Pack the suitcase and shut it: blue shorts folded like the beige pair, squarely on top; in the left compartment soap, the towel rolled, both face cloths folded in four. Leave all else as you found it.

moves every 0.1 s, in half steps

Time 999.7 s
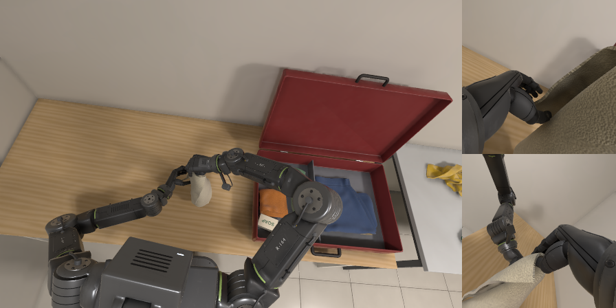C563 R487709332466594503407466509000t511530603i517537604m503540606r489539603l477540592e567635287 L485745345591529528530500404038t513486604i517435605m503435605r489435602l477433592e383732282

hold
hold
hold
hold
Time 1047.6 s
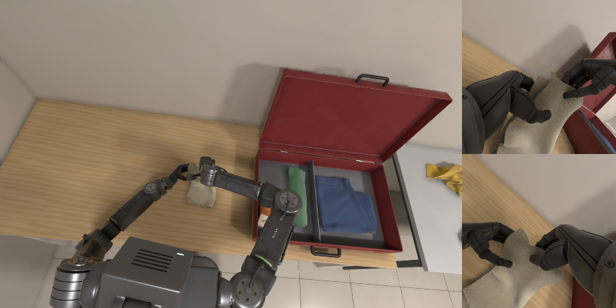C563 R496755356490599500496500600005t516533604i518551606m504550605r489544603l477545592e570697300 L487766356600507501501500400031t513484605i518441605m504439605r489439602l477438592e403748272

Lt500496500i500505500m500505500r500505500l500505500
Lt500496500i500505500m500505500r500506500l500505500
Lt500495500i500505500m500505500r500506500l500505500
Lt500495500i500505500m500505500r500506500l500505500
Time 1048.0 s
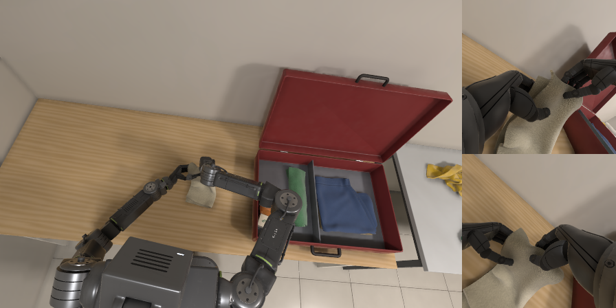C563 R496755356490599500496500600005t516533604i518551606m504550605r489544603l477545592e570697300 L487766356600507501501500400021t513479605i518447605m504445605r489446602l477443592e403748272

Lt500495500i500505500m500505500r500506500l500505500
Lt500495500i500505500m500505500r500506500l500505500
Lt500495500i500505500m500505500r500506500l500505500
Lt500495500i500505500m500505500r500506500l500505500
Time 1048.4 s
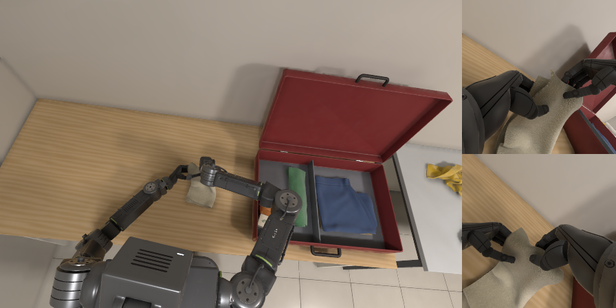C563 R496755356490599500496500600005t516533604i518551606m504550605r489544603l477545592e570697300 L487766356600507501501500400009t513474605i518453605m504451605r489453603l477449592e403748272

Lt500495500i500506500m500505500r500506500l500505500
Lt500494500i500506500m500506500r500506500l500505500
Lt500493499i500507498m500506499r500505499l500505500
Lm500507499l500505500
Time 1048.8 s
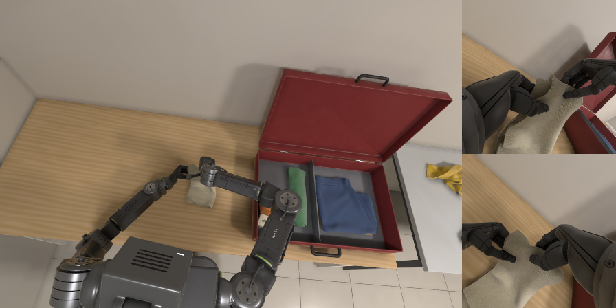C563 R496755356490599500496500600005t516533604i518551606m504550605r489544603l477545592e570697300 L487766356600507501501500400004t513472606i518456606m503456607r489460603l477455592e403748272

Lt500489497m500504498l500505500
Lt502477491i498511495m501507496
Lt504466484i497518492m501510494
Lt505463481i497519491m501511494
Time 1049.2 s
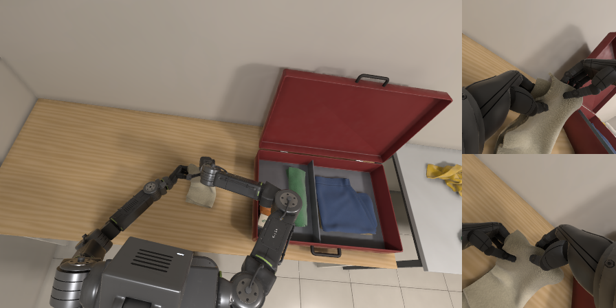C563 R496755356490599500496500600005t516533604i518551606m504550605r489544603l477545592e570697300 L487766356600507501501500400002t513471605i518457606m504456607r489461602l477460592e403748272

hold
Li497519491
hold
Lm499513493
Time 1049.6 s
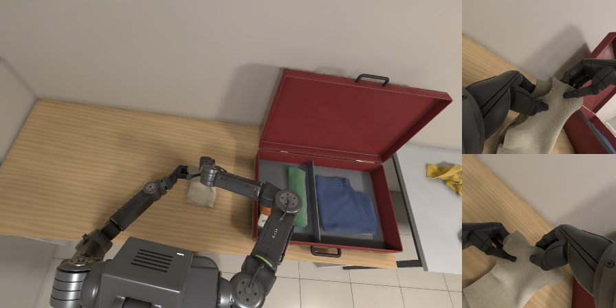C563 R496755356490599500496500600005t516533604i518551606m504550605r489544603l477545592e570697300 L487766356600507501501500400002t513471606i518458606m505456607r489461602l477460592e403748272

hold
hold
Li497519490
hold
hold
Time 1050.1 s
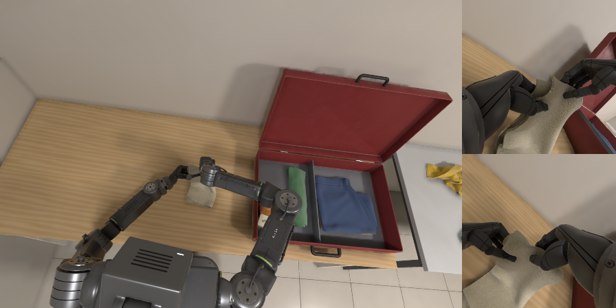C563 R496755356490599500496500600005t516533604i518551606m504550605r489544603l477545592e570697300 L487766356600507501501500400001t513471605i518457606m502456607r489461602l477460592e403748272

Lt505463481
hold
Rt498510496i499491497m500497498r500501500l500501500
Rt497502499i499497498m500500499r500505500l500505500
Rt497494500i499503499m500505499r500509500l500508500
Rt497491501i500505500m500506500r501507499l500508500
Rt498491501r501507499
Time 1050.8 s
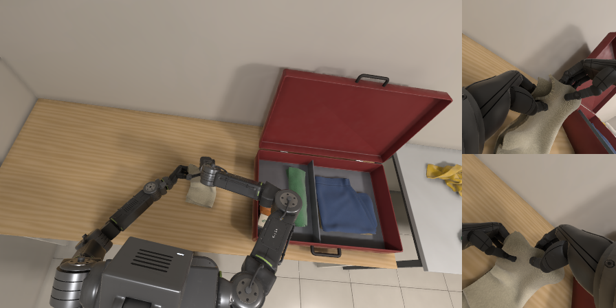C563 R496755356490599500496500600013t514528604i517553605m503553605r489551602l477552592e570697300 L487766356600507501501500400001t513470605i518457606m502456607r489461602l477460592e403748272

Rt498493501i500503500r500505500l500506500
Rt499498500i500501500
hold
Rt500497500i500504500m500504500r500505500l500506500
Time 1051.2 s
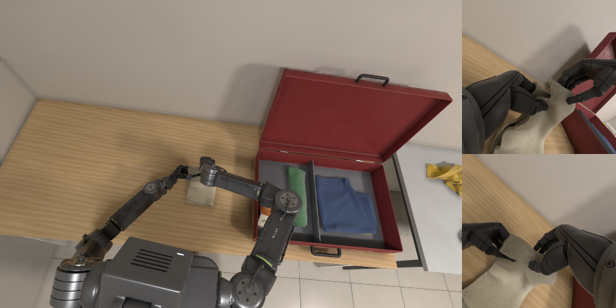C563 R496755356490599500496500600021t512522605i518556606m503556605r489556602l477557592e570697300 L487766356600507501501500400001t513470605i518457606m502456607r489461602l477460592e403748272

Rt500493500i500507500m500508500r500509500l500508500
R501500499i500507500r500508500
hold
hold
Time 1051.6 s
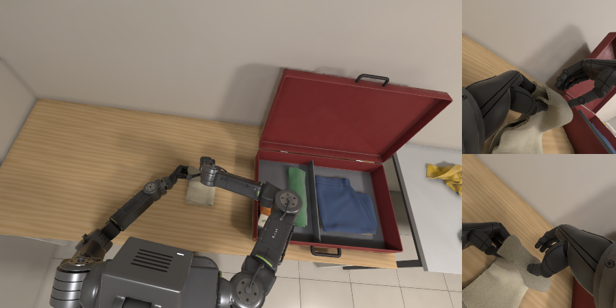C563 R496755356490599500496500600035t512516605i518563606m503563605r489564602l477565592e570697300 L487766356600507501501500400001t513470605i518457606m502456607r489461602l477460592e403748272

hold
hold
hold
R500500500t501495500i500504500m500504500r500504500l500505500
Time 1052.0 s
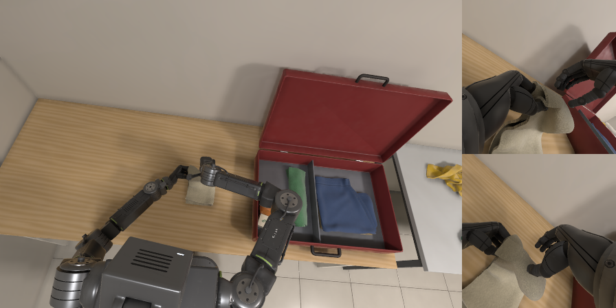C563 R497755356490599500496500600036t512515605i518564606m503564605r489564602l477565592e570697300 L487766356600507501501500400001t513470605i518457606m502456607r489461602l477460592e403748272

R503500500t501491500i500509500m500509500r500509500l500509500
hold
R503500500t500494500
R503500500
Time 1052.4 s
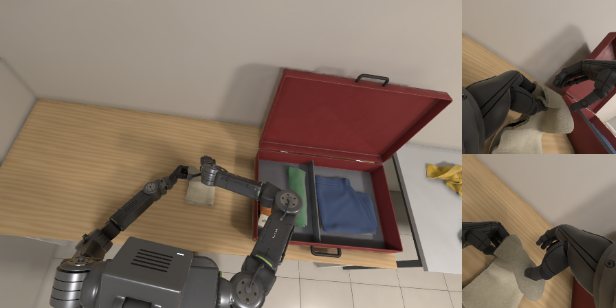C563 R497755357490599500496500600052t513507605i518572606m503572605r489573602l477574592e570697300 L487766356600507501501500400001t513470605i518457606m502456607r489461602l477460592e403748272

hold
R503500500
R501500499
hold
hold
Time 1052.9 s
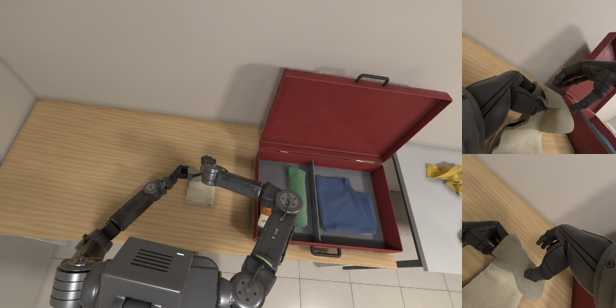C563 R497756357490599500496500600054t513506605i518572606m503573605r489573602l477574592e570697300 L487766356600507501501500400001t513470605i518457606m502456607r489461602l477460592e403748272

hold
R500498497496500501500t500497500i500503500m500503500r500503500l500503499
R500498497493502504500t500491500i500509500m500509500r500509500l500507497
R502498496490502504500t500489500i500512500m500512500r500512500l500507497
R502498496490504504500i500509500m500509500l500506497
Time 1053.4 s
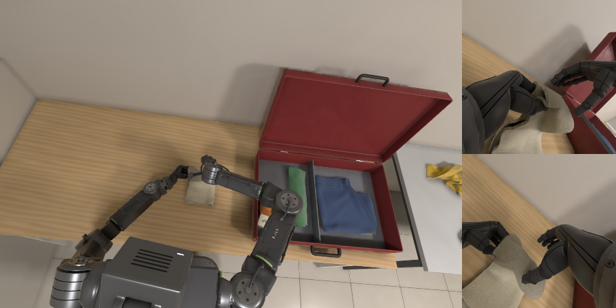C563 R497756357488599496497503600073t512497605i518583606m503582605r489583603l478578590e570697300 L487766356600507501501500400001t513470605i518457606m502456607r489461602l477460592e403748272

R502498496490504504500l499506498
R502498496491502505500
R502500496491502505500l499504498
R502500496490502504500
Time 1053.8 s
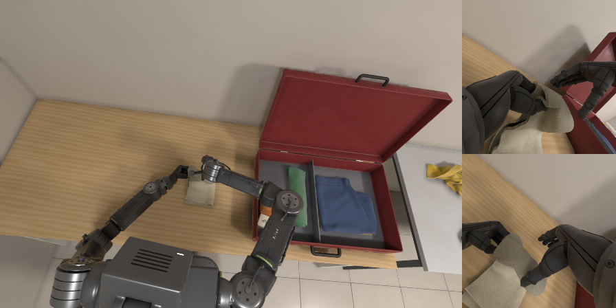C563 R498756356485598491498509600078t513494605i518585606m503584605r489585602l477584588e570697300 L487766356600507501501500400001t513470605i518457606m502456607r489461602l477460592e403748272

R502500496490504504500
R502500496488504505500t500497499i500503499m500503500r500503500l500503499e496494504
R502506496487504507500
R500514494484504509500m500503500
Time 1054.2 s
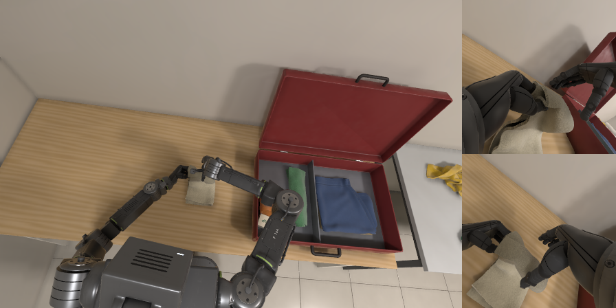C563 R498756356482597485500515599081t512492604i518587605m503587605r489588602l477586587e570696300 L487766356600507501501500400001t513470605i518457606m502456607r489461602l477460592e403748272

R500520494481504512500
R500522494480504510500
R500522494483504508500
R500522494487504507500
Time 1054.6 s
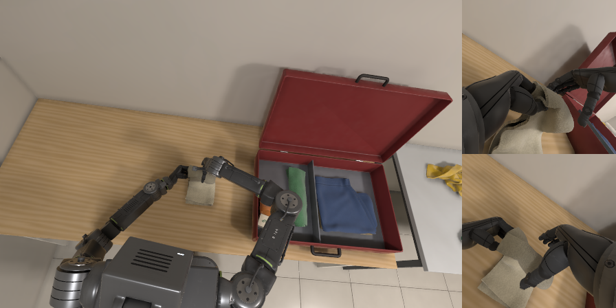C563 R498760355476594475501526597081t512491604i518588605m503588605r489588602l477585587e570698300 L487766356600507501501500400001t513470605i518457606m502456607r489461602l477460592e403748272

R502520496491502505500
R499520496493502504500
R500520497491500502500
R499520496491500502500
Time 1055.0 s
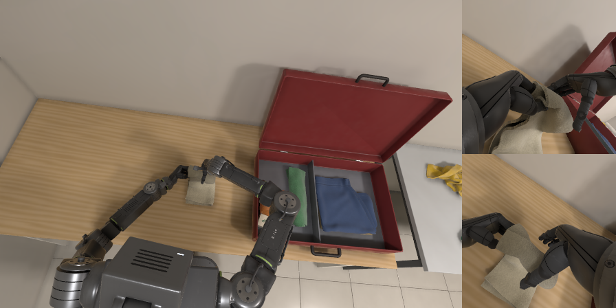C563 R498763354474592471501531595081t512491604i518588605m503588605r489588602l477585587e569700300 L487766356600507501501500400001t513470605i518457606m502456607r489461602l477460592e403748272

R500518497493500504500
R499518496494502503500
hold
hold
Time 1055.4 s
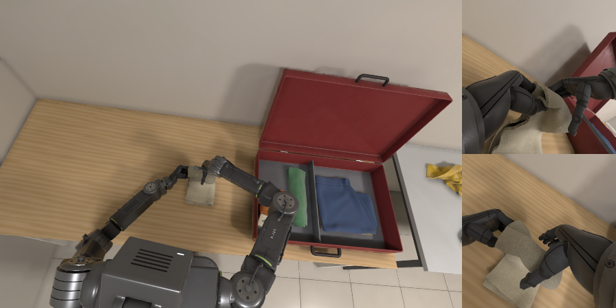C563 R498766354472591468501534594081t512491604i518588605m503588605r489588602l477585587e568701300 L487766356600507501501500400001t513470605i518457606m502456607r489461602l477460592e403748272

R499502499
hold
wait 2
R500498497t500508501i500493501m500494500r500495500l500496502
R500496497i500488501m500489500r500489500
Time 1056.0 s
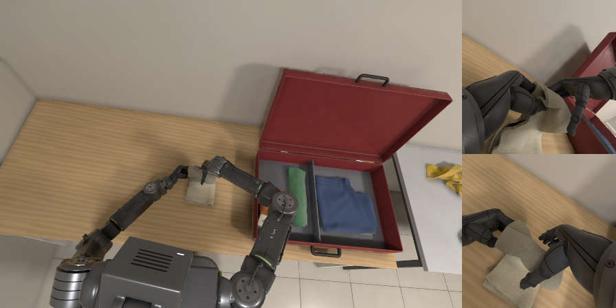C563 R497766354472590468501534594081t512493604i518586605m503587605r489587602l477585588e568702300 L487766356600507501501500400001t513470605i518457606m502456607r489461602l477460592e403748272

R500494497i500492500m500489500r500489500l500496502
Rt500504500m500495500r500496500l500496502
R501494499t500504500i500498500m500497500r500497500
Rt500504500m500499500
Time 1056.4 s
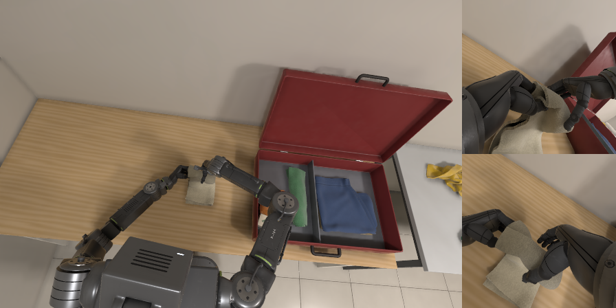C563 R497766354472591468501534594064t513501605i518578605m503577605r489578602l477579590e568701300 L487766356600507501501500400001t513470605i518457606m502456607r489461602l477460592e403748272

R500494497t501515500i500491500m500495499
Rt500503500i500497500m500497500r500497500l500497501
R499496499t500506500i500493500m500492500r500492500l500491501
R500496500t500507500i500490500m500488501r500489500l500489501
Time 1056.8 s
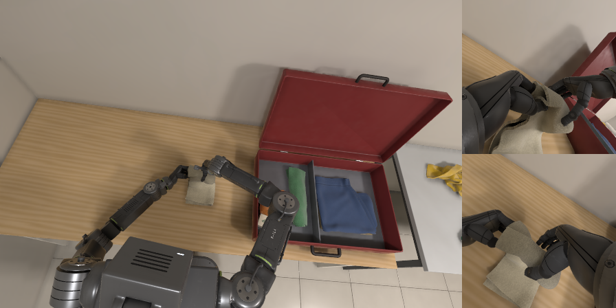C563 R498765354472591468501534594051t513508605i518571606m503572605r489574602l477574592e568701300 L487766356600507501501500400001t513470605i518457606m502456607r489461602l477460592e403748272

Rt500506500i500492500m500491500r500492500
R500496500503500500500t500509499m500499500r500494500l499496500
Rt500499500i500498500m500498500r500498500l499499500
Rt500503500i500497500m500497500r500495500l500496500
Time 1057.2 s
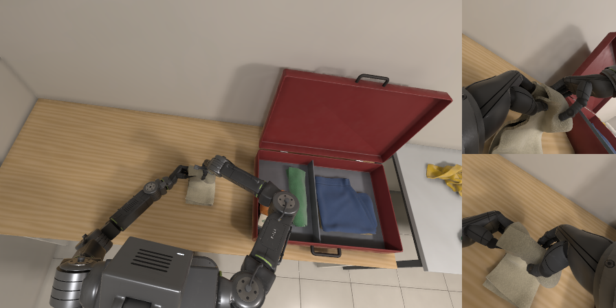C563 R498765354472591469501533594035t513516604i518563606m503565605r489565602l477566592e568701300 L487766356600507501501500400001t513470605i518457606m502456607r489461602l477460592e403748272

R499498499503500500500t501509498i500493499m500495499r500493500l500493500
Rt502523494i499487497m500493498r500492500l500493500
R500498500503500500500t502529490i499484495m500491497r500493500l500494500
R500498500503500500500i500487496m500492498r500495500l500495500
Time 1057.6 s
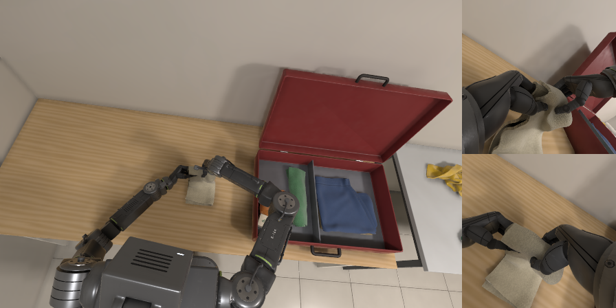C563 R498765355472591470501532595009t514533601i517552603m503557604r489557603l477559592e569701300 L487766356600507501501500400001t513470605i518457606m502456607r489461602l477460592e403748272

R500496500503500500500t502517493i500488497m500492499r500495500l500495500
R499496499504500499500i500487496l500495500
Rt502516493i499486496m500494499r500496500l500496500
R499498499506500500500t502518491i499484495m501493498r500495500l500496500
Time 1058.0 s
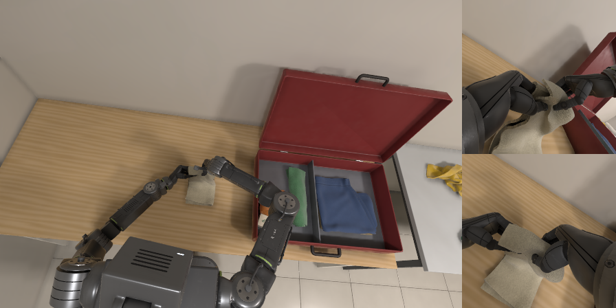C563 R497765355472592472501530595005t514535601i517553604m503553604r489552603l477553592e569701300 L487766356600507501501500400001t513470605i518457606m502456607r489461602l477460592e403748272

R500498500l500497500
R501498499504500502500t502517492m501493498l500497500
R501498499t501514494i500486495r500497499l500497500
Rt501510496i500488496m500495499
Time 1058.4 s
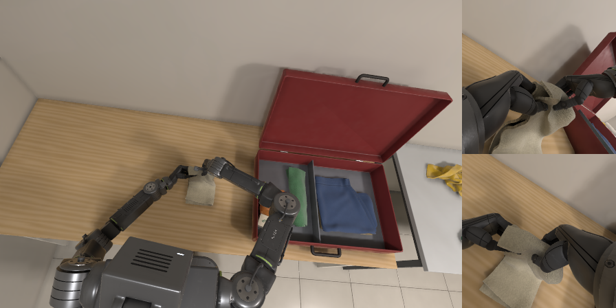C563 R498764355472592474501528596004t514535601i517552605m504551604r489548603l477549592e569701299 L487766356600507501501500400001t513470605i518457606m502456607r489461602l477460592e403748272

Rt500506498i500490497m500497499l500498500
Rt500508498i500489497m500496499
Rt501517492i500484494m500493497r500498500
Rt502522489i500481493m500492497
Rt502523488l500499500
hold
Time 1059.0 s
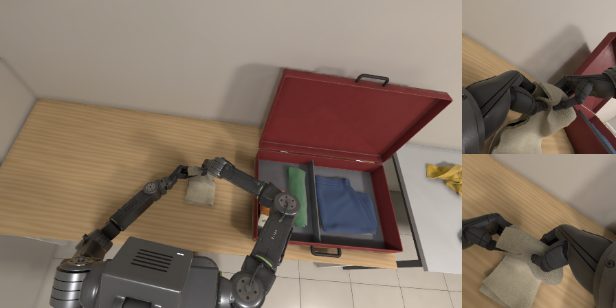C563 R498764355472592474501528596004t515534602i519551606m504550605r489546603l477547592e569701299 L487766356600507501501500400001t513470605i518457606m502456607r489461602l477460592e403748272

Ri497481492m500491497r501498500
Rt501524488i497480492l500498500
Rm500491496r500497499
Ri501479492
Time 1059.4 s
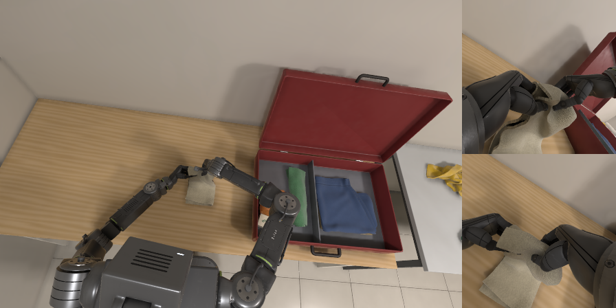C563 R498764355472592474501528596004t515535602i519552606m503550605r490545603l477546592e569701299 L487766356600507501501500400001t513470605i518457606m502456607r489461602l477460592e403748272

Rt502525487m501490496r500497499l500499500
Ri498478491
Rl500499500
hold
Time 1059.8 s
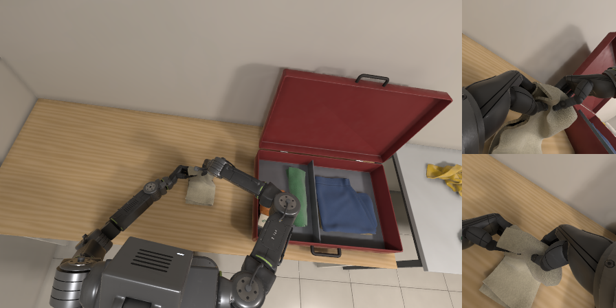C563 R498764355472592474501528596003t515535603i518552606m504549606r489544602l477545592e569701299 L487766356600507501501500400001t513470605i518457606m502456607r489461602l477460592e403748272

Rm500490495r500498500l500499500
Ri497478491
Rt501526486 Lt504467483i498518491m502511494r501500500l500499500
Lt502481492i499507497m502503497r500494501l499495500
Rl500499500 Lt501497498i500495499m501494499r500489501l499488500
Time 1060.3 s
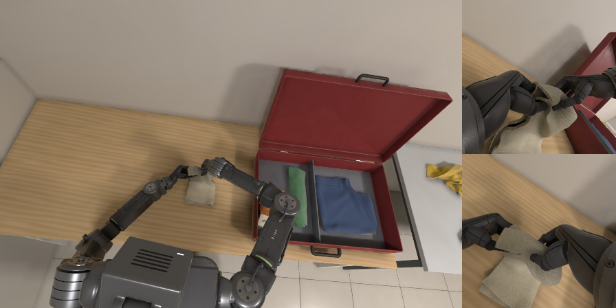C563 R498764355472592474501528596003t516534603i522551607m503549606r489543603l477544592e569701299 L487766356600507501501500400002t512470605i518456606m502455606r489458603l477458592e403748272

Lt500504499i500490500m501492498r500488500l499487501
Lt500505499i500489500m501492499r501490499l500491500
Rm501489495r501498499 Li500492499l500495500
Li500498499m500498500r500498500l501497499
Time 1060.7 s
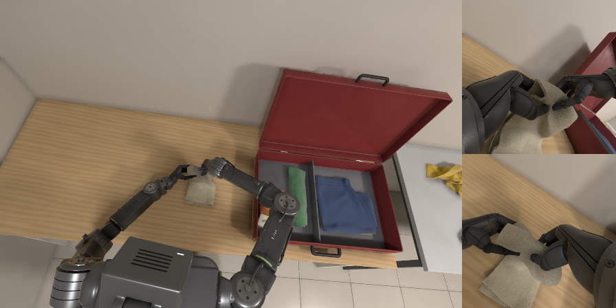C563 R498764355472592474501528596003t516534603i522551607m503549606r489543603l477543592e569701299 L487766356600507501501500400016t512474604i518445605m504446605r490446602l476447592e403748272

Li500501500m500501500
Lt500506500i500496500m500495500r500494500l501493500
L499500499t500507500i500494500m500493500r500492500l500492500
Li500494500r500493500
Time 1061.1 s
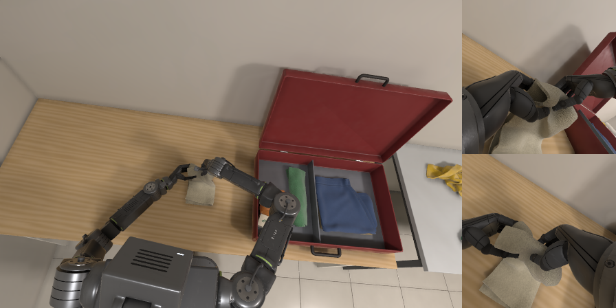C563 R498764355472592474501528596003t516534603i522551607m503549606r490543603l477543592e569701299 L487766356600507501501500400025t512480604i518442605m504441605r490441602l477439592e403748272

Li500495500
hold
hold
Li500498501
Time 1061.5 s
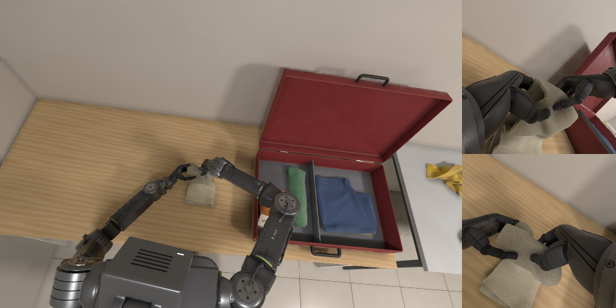C563 R498764355472592474501528596003t516534603i522551607m503549606r490543603l477543592e569701299 L487766356600507501501500400029t512482604i518440605m503439605r489439602l477437592e403748272

hold
L499500499
hold
L490500498t500503500i500495500m500497500r500497500l500497500
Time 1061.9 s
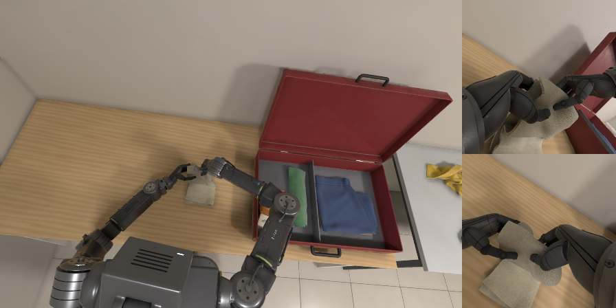C563 R498764355472592474501528596003t516534603i522551607m503549606r490543603l477543592e569701299 L487766356600507501501500400030t512482604i518439606m503439605r489439602l477437592e403748272

L477500499
L465500497i500497500
L458502498i500501499
L456502497
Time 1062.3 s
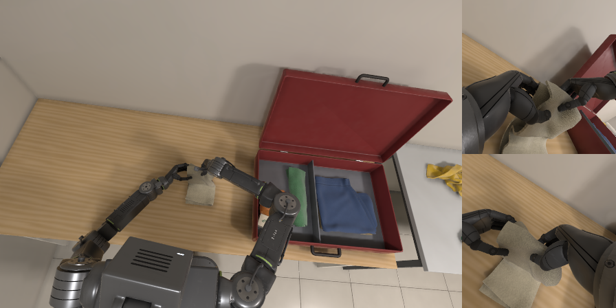C563 R498764355472592474501528596003t516534603i522551607m503549606r490543603l477543592e569701299 L482766356600507501501500400036t512484604i518436605m503437605r489436602l477435592e401748271

L456504500i500501500
L456502500
L456502500
R500494497501500499500 L449498495501502504500t500505500i500497500m500496500r500496500l500496500
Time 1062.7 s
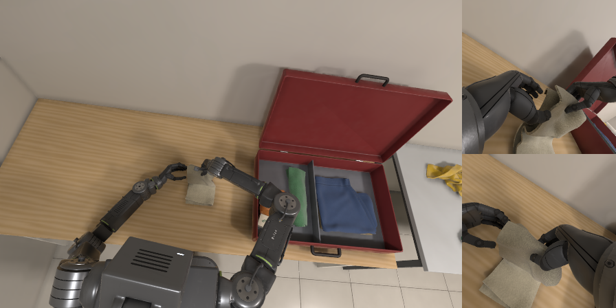C563 R498764355472592474501528596003t516534603i522551607m503549606r490543603l477543592e569701299 L475767356600507501501500400036t512485604i518436605m503436605r489436602l477435592e398747269

R499488496506498497500 L440492490500504511500e441474500
R499482493509498498500e506486500 L431486484501506518500i500497500e421458502
R499478490509498498500 L426482481501506521500e411448503
R500476492509498498500 L423482481500506524500l500499500
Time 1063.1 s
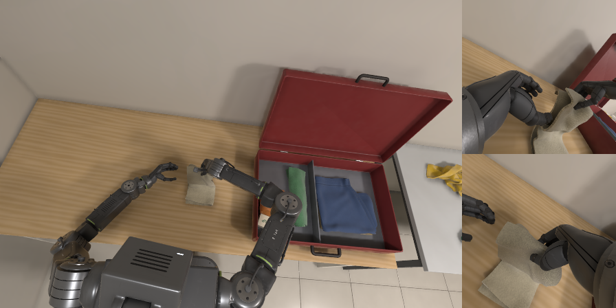C563 R497762355473594477501524597003t516534603i522551607m503549606r490543603l477543592e570700299 L464766354599517499499500400044t512489604i518433605m503433605r489432602l477431592e387742269

R499476490509498498500 L423482481500506524500
R500478492510498496500 L423482481500508524500
R500478492510498496500 L424482480500508524500
R500476492510496496500 L427480480503510527500t500503501i500497500m500497500r500497500l500498500
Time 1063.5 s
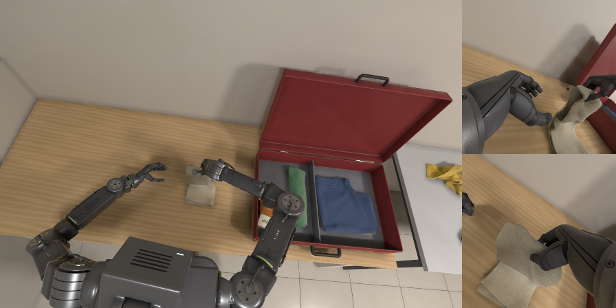C563 R497759354476595482500519598003t516534603i522551607m503549606r490543603l477543592e572698299 L451763351595530495495500400044t512489604i518433605m503433605r489432602l477430592e374732268

R499472490509496498500 L436480480506514530500
R500470489510496496500 L444480481507516531500l500498500
R502470487511496498500 L448480479507520534500l500499500
R502470487511496498500 L451480480507520534500
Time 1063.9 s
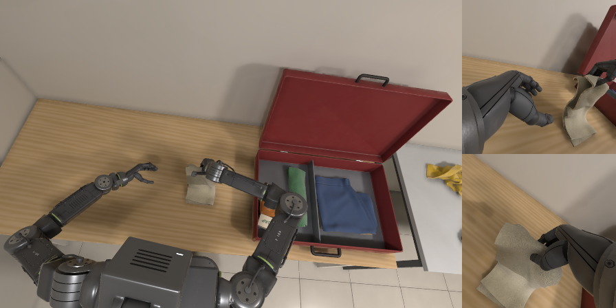C563 R497754352478597487498513599003t516535603i522551607m503549606r490543603l477543592e573696298 L441761348587547488486502401050t512492605i518430605m503430605r489429602l477427592e365721269

R502470487511496498500 L450482478508520536500
R502470487510494496500 L450482478508520536500e467434506
R501470486510494496500 L451482480508520536500
R501470486510494496500 L451480480508520536500
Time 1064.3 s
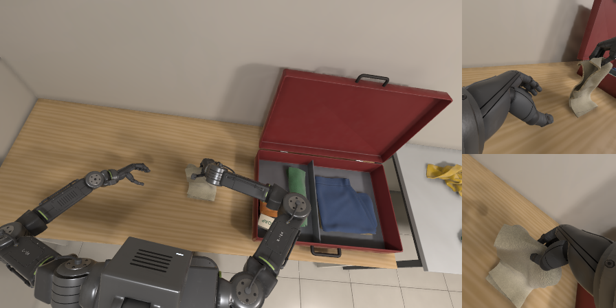C563 R497749351480598492495507600003t517535603i522551607m503549606r490543603l477543592e575695297 L433759345575564482475503403050t512492605i518430605m503430605r489429602l477427592e359710269

R502470487510496496500 L451482480508520536500
R502472487510496496500 L453482478507522537500
R502470487510496496500 L453482478507522537500
R502470487511496498500 L456482478508520536500
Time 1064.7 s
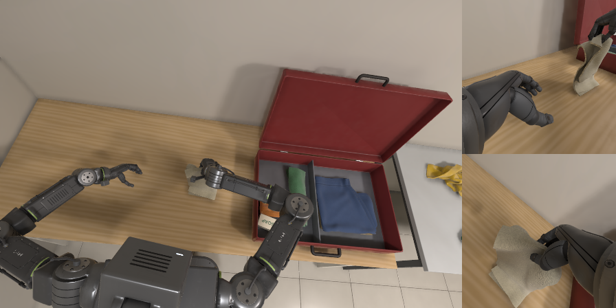C563 R498745349482598497493502600003t517535603i522551607m503549606r490543603l477543592e577693296 L424757342558579478463501407050t512492605i518430605m503430605r489429602l477427592e355702268

R503470489510496499500e512484495 L460484480513518534500
R505470490510496499500 L464486479516516532500
R506472492509496498500 L468488477517516530500
R506472492509496498500i494478490 L468488477517516530500
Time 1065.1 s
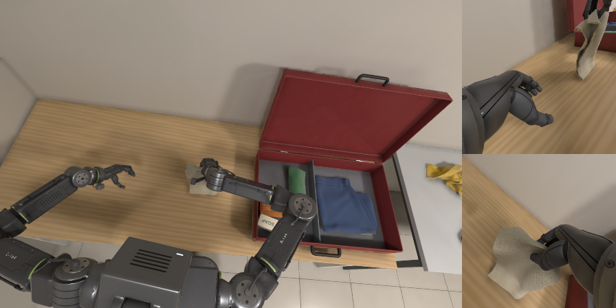C563 R498740348483599502491497600003t517535603i522551607m503549606r490543603l477543592e578691296 L417755339541589481455501411050t512492605i518430605m503430605r489429602l477427592e353696265

R506470492508496500500 L468488477519516532500
R506470492508496500500 L468490477519516532500
R507470490508496500500i496477490 L468490477519516532500
R507472490509496498500 L471490478517514530500
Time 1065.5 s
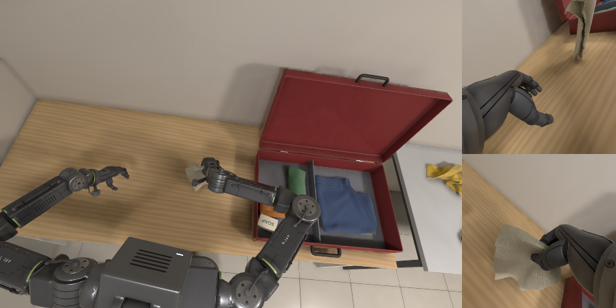C563 R499736347483598506489492599003t515535602i519552607m503549606r490543603l477543592e580689294 L411754336523597488447502415050t512492605i518430605m503430605r489429602l477427592e351691262

R506472492509496498500 L471488478519514532500
R506470492509496498500 L468490477519514532500
R506470492508496500500 L468490477519516532500
R506474492508496500500 L474492481515514525500
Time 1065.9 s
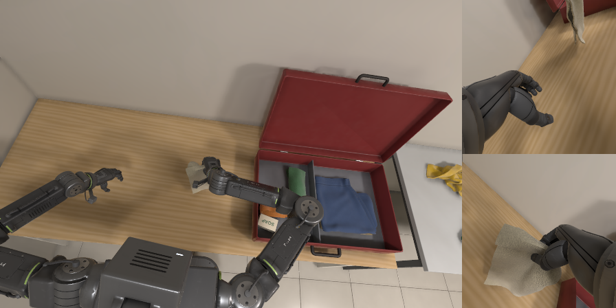C563 R500731346484598510486488598002t515536602i518552607m503549606r490543603l477543592e582687293 L406753333505600497440501420050t512492605i518430605m503430605r489429602l477427592e349687258

L485494487509508516500
hold
R501498499500500500500
hold
